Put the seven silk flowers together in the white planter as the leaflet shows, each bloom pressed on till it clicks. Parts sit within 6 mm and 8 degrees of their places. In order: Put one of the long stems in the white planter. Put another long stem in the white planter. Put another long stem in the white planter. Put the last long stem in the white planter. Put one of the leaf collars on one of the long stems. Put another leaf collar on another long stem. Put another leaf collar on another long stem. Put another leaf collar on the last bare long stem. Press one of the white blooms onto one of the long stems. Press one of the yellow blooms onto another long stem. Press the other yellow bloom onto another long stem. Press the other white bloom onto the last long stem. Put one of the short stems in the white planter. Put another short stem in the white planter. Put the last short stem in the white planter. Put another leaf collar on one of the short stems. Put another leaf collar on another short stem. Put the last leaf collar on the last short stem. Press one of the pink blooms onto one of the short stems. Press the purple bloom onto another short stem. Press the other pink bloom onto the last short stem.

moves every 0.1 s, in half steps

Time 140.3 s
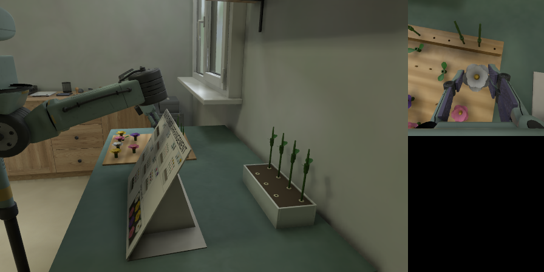C518 R451591535543589518538500407048e460532440

R587466444498492499500
R587466444497490501500
R589464440499490502500
R589464440500490500500
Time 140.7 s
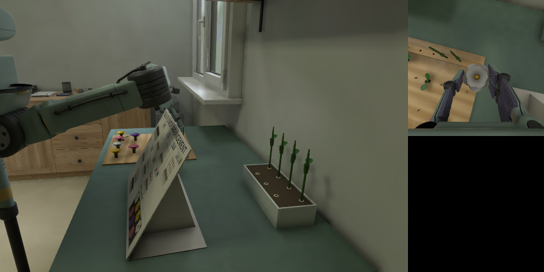C518 R473582521541589521545500411048e465530421

R588466442500490500500
R590466442500492500500
R588468442498492499500e504508440
R587466444498492499500e501506443
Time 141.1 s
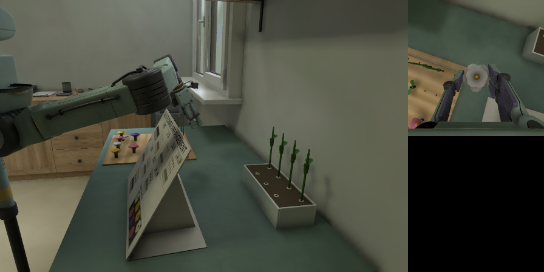C518 R492574508539589523552499414048e467530406

R588464442500492500500e498502446
R586464441500492500500e497502454
R586466441500494500500
R588466442500496500500
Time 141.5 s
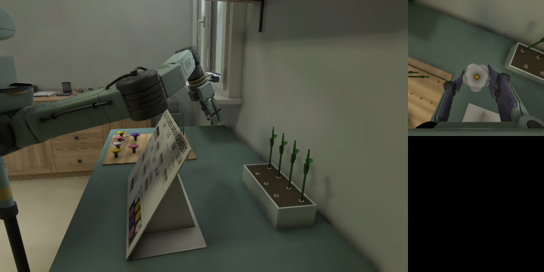C518 R509568497537589525556500417048e466531395

R590466442501496498500
R588464442
R586466441499498497500
R580468447
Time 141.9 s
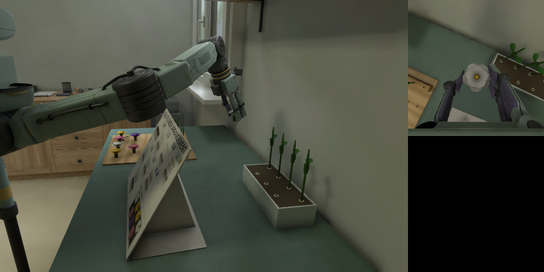C518 R529560485537589526558500419048e466530392

R568474456500500500500
R547480468
R527488482
R513494494
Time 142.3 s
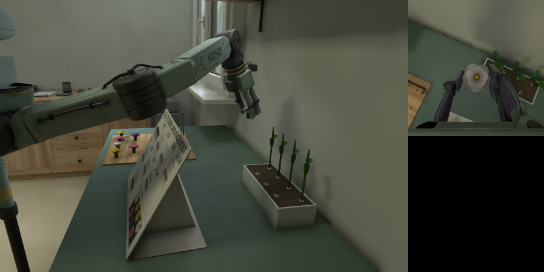C518 R540556477537589526558500419048e466530393

R505498498
hold
hold
hold
R510502497
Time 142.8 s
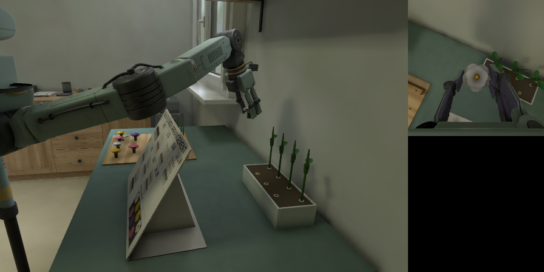C518 R540555477537589526558500419048e466530393

R522502493
R541504487500502500500
R557506482501504498500
R565508478
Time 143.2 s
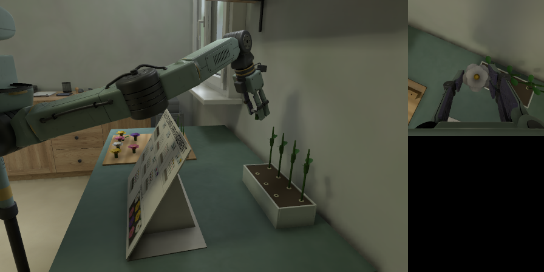C518 R547556475537589526557500418048e466530397

R565508476
R553510480
R536510489499502497500
R519510494
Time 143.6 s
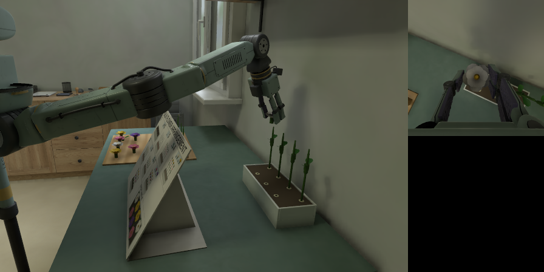C518 R560558471538589525556500417048e467532405

R510512497
R503514499
R500514500
R500512500
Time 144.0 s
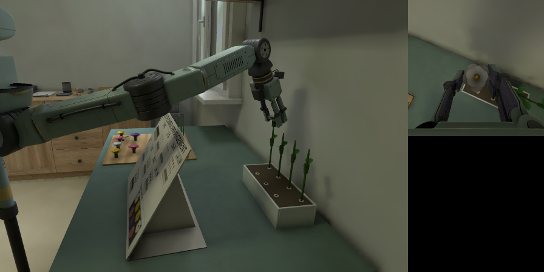C518 R561561470538589525556499417048e468533404

R500510500
R500506500
hold
hold
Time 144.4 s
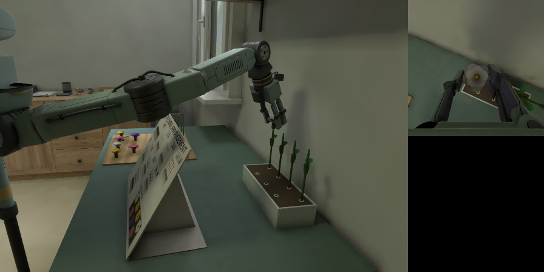C518 R561563470538589525556499417048e468534404

R500506500
R500510500
R500514500
R500516500
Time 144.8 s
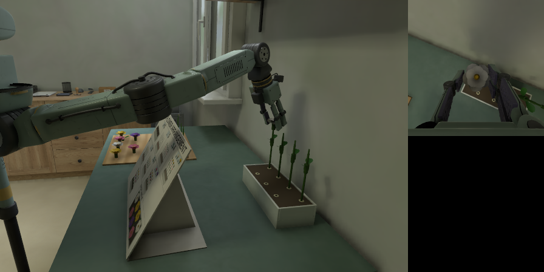C518 R561564470539589525556499417048e468535403

R500522500
R500526500
hold
hold
hold
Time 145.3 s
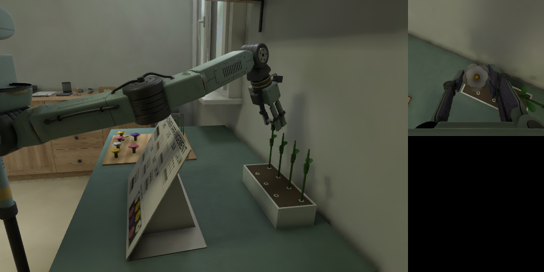C518 R561564470540588526556499417048e468535402

R507506498
R508490496
R505488498
R500490500500500500500
